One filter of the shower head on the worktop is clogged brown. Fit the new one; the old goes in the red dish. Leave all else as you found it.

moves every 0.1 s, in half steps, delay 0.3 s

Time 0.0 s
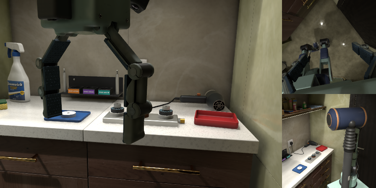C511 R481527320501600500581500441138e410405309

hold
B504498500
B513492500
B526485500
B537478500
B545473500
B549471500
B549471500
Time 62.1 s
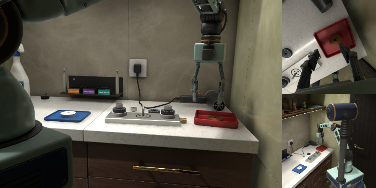C511 R553541446501600501590500457070e507453374

R391500506
R390500505
R388500507
R390500508
R390500508
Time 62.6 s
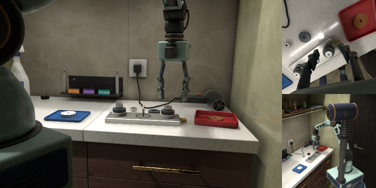C511 R522540448501600501590499457070e496437371

R391500507e465480505
R391500506
R390500505
R388500507
R391500507
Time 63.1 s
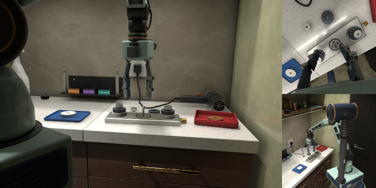C511 R491540449501600500590500457070e484429372

R391500506
R388500507
R390500508
R391500507
R393504505e464504521
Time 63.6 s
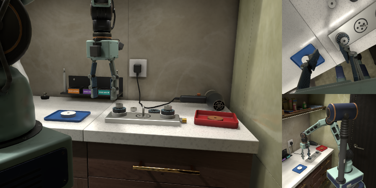C511 R461540450501600500590500457070e472425375

R405518506e469512526
R422534506501500501500e472518532
R453538502e484516526
R483532500e495512517
R497518500e500508508
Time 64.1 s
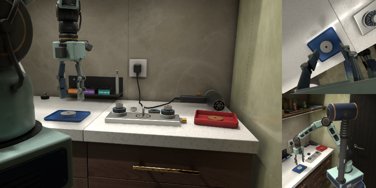C511 R433543452500600500590500457070e460426381

R500506500e501502501
Re501500499
hold
R503502500
R510514498
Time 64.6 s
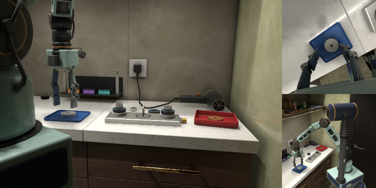C511 R428549452500600500590500457070e458429385

R518528498
R513534498
R506532500
R500522500
R500512500
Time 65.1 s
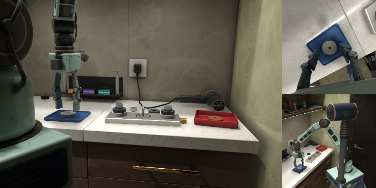C511 R431553451500600500590500457070e459430386

hold
hold
R500500500501500499479
hold
hold
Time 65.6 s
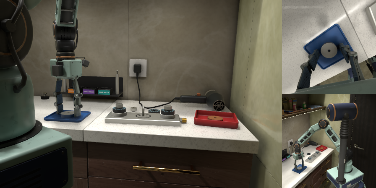C511 R431557451500600500590500457070e459432388

hold
hold
hold
R500484500499500501497
R500466500
R503442500500500500500
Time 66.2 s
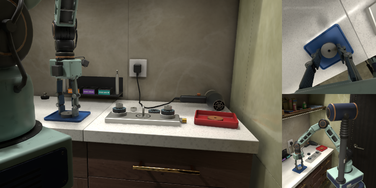C511 R431557451500600501590500457051e459431388

R513428498
R541430495
R569444491
R590472490e540488469
R600492488
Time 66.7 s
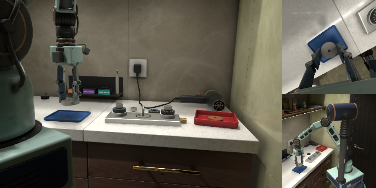C511 R433543451500600501590500457051e459427383

R606500488
R606500488
R606502488
R604502489499500499500
R603500488
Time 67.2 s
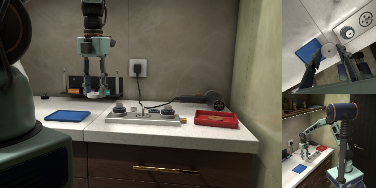C511 R459538448500600501590501457051e469423373

R603500488
R595506488
R580512491e539518494
R552518495
R525520497500500500500
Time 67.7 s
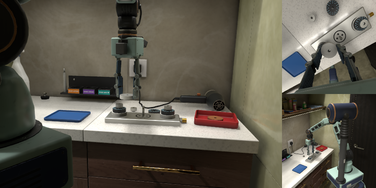C511 R488538446500600501590500457051e479424369

R508512500
hold
hold
hold
R500500500
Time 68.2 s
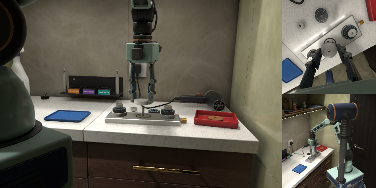C511 R498542445500600501590500457051e486428369

R503502500
R504504501
R506506503
R504506501
R503508500
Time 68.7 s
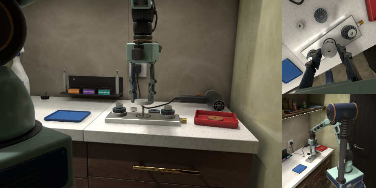C511 R499542445500600501590500457051e486428369

R500510500
R500512500
R500510500
R500510500
R500510500
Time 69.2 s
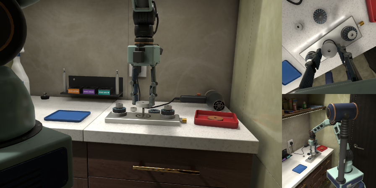C511 R499545445500600501590500457051e487429370

R500512500
R500510500
R500510500
R500510500
R500510500
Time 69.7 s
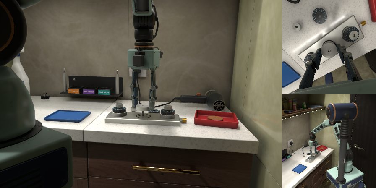C511 R499548445500600500590500457051e487430371

R500510500
R500510500
R500512500
R500512500
R500510500
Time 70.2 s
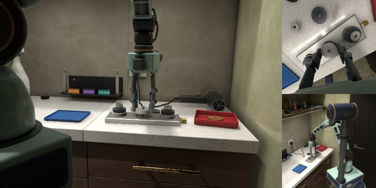C511 R499550445500600501590500457051e488431372

R500510500
R500508500
hold
hold
R500502500500500500513
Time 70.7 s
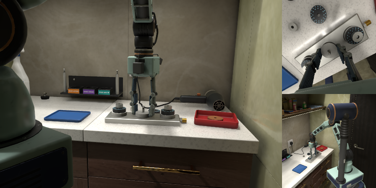C511 R499553445500600501590500457051e488433373

hold
hold
hold
R500494500
R500482500
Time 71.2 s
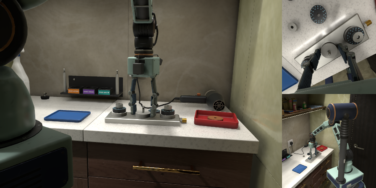C511 R499554445500600501590500457064e489433373

R500466500
R500452500
R506450514
R518456542
R531474569
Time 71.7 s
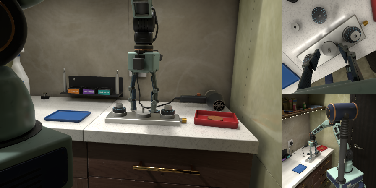C511 R499548445500600501590500457064e488431372

R541492587
R540514585
R533536573
R522544552
R510538524
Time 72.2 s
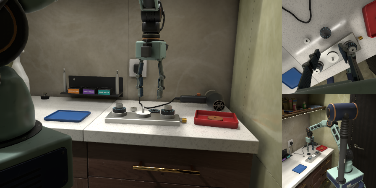C511 R507541461500600500590500457064e489437378

R503524506
R500510500
hold
hold
R501516501
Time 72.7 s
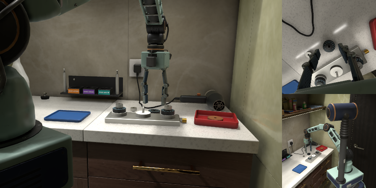C511 R511549470500600500590500457064e491451389

R501534501e509518505
R500538503e510520507
R500530500
R500518500
R500510500
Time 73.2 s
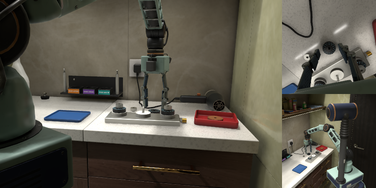C511 R511554470500600501590500457064e491452389

R500504500
hold
R500500500500500500479
hold
hold
hold
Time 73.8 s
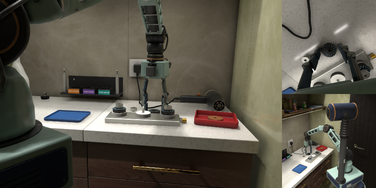C511 R511558470500600501590500457064e492455390

hold
hold
R500500500500500500497
hold
hold
hold
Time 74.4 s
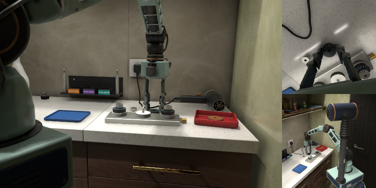C511 R511558470500600501590500457045e492455390

hold
R499486499
R499468499
R499446499
R497430494
R490426473
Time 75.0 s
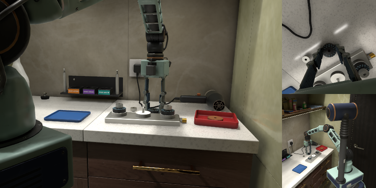C511 R511556470500600501590500457045e492454390

R478436448
R469460429
R463488417
R464506422e490450444
R472512434
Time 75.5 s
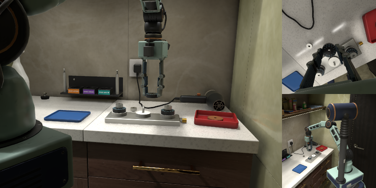C511 R507539462501600501590500457045e489441382

R484518456
R491518480
R497512494
hold
hold
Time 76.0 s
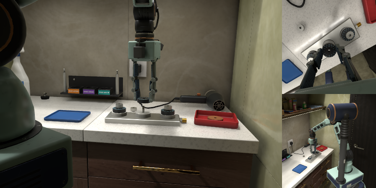C511 R500541445501600501590500457045e486428369

hold
hold
R500504503
R500508503
R499510501
R500510500
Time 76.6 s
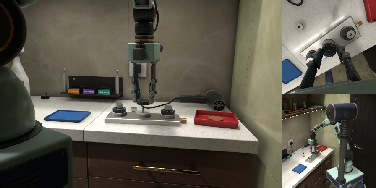C511 R500542445500600501590500457045e486428369

R500510500
R500512500
R500512500
R500512500
R500510500
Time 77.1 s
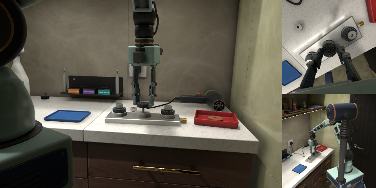C511 R500545445500600501590500457045e487429370

R500510500
R500510500
R500512500
R500510500
R500510500
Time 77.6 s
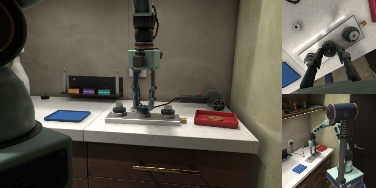C511 R500548445500600501590500457045e487431371

R500506500
hold
hold
R500504500500500500512
hold
hold
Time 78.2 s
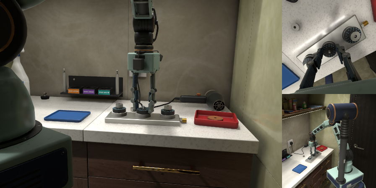C511 R499550445500600501590500457045e488431372

hold
R500494500
R500490500
R500480500
R500466500
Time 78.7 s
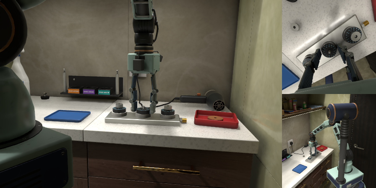C511 R499550445500600501590500457057e488432372

R499462504500494500486
R497470509500482500500
R496482516499470501500
R493488521499464501500
R492494523500464500500
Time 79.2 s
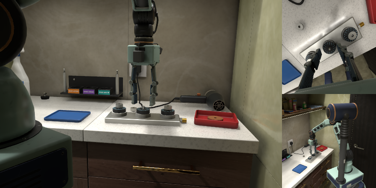C511 R499543446500600501592500460052e486429370

R492496523500464500500
R492498523500464500500
R492500526500462500500
R492500528500462500500e513520515
R491500530500464500500e513522518
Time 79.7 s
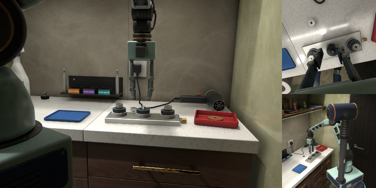C511 R498540451500600501600500493043e488432372

R491500530500464500500e509522520
R488500530500464500500
R489500531500462500500
R489500531500462500500
R489500531500464500500
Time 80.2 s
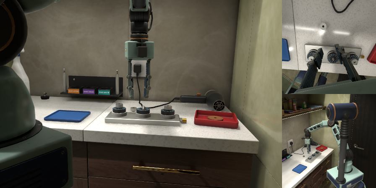C511 R495540459500600500596500528043e491437377

R492500531500464500500
R491502530500462500500
R489504529500462500500
R492506526500464500500
R493508521500464500500
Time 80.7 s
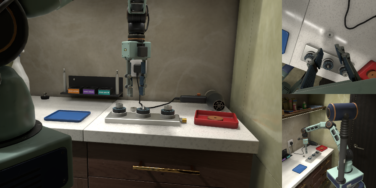C511 R492540468500600500580500560043e491444383

R493510521501464501500
R493512519501464501500
R495516517500464500500
R495520514500462500500
R496522513500464500500
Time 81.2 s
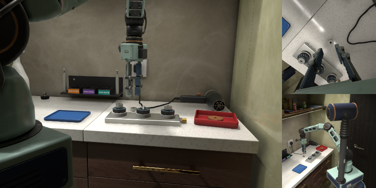C511 R490542474499600500554500584043e491450388

R499524507500468500500e509522505
R500520503500474500500e511518503
R500514500500482500500
R500506500500490500500
R500504500
